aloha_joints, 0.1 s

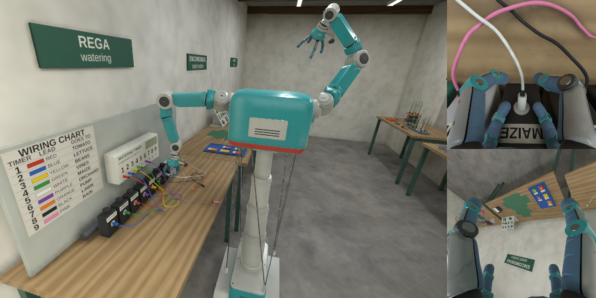R joints 132 64 -41 90 114 -116 -26, 285 -186 875, 57 28 -77, -26 95 16, 126, tips 0 -73 123, 72 0 123, 0 72 123, -72 0 123. L joints -47 88 -42 109 3 -26 119, -34 590 67, 1 21 -98, -71 -69 -15, 49, tips 0 31 123, 31 0 123, 0 -32 123, -33 0 123. Torso joints 664. Base. Camera -1243 -17 777, 91 19 -36, 23 -97 5
[-0.815, 1.543, -0.725, 1.894, 0.044, -0.454, 2.072, 0.39, 0.000, 0.031, 0.123, 0.031, 0.000, 0.123, 0.000, -0.032, 0.123, -0.033, 0.000, 0.123, 2.297, 1.114, -0.717, 1.575, 1.989, -2.020, -0.458, 1.00, 0.000, -0.073, 0.123, 0.072, 0.000, 0.123, 0.000, 0.072, 0.123, -0.072, 0.000, 0.123, 0.664, 0.000, 0.000, 0.000]

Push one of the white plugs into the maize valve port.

[-0.848, 1.583, -0.699, 1.948, 0.046, -0.473, 2.104, 0.49, 0.000, 0.032, 0.123, 0.031, 0.000, 0.123, 0.000, -0.044, 0.123, -0.032, 0.000, 0.124, 2.297, 1.114, -0.716, 1.576, 1.989, -2.020, -0.458, 1.00, 0.000, -0.073, 0.123, 0.072, 0.000, 0.123, 0.000, 0.072, 0.123, -0.072, 0.000, 0.123, 0.664, 0.000, 0.000, 0.000]
